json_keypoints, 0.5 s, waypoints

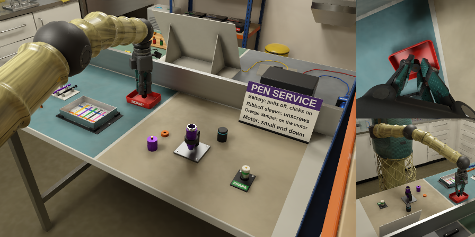R 1002 64 61, -2 1 -100, -55 -83 1, 18. Base. Camera 193 -623 632, 69 45 -56, 55 -84 1
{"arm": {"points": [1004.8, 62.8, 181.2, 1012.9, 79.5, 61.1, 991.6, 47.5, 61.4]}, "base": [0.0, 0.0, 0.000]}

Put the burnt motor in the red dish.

{"arm": {"points": [1005.0, 62.8, 169.0, 1012.0, 77.7, 48.9, 993.2, 49.5, 49.1]}}
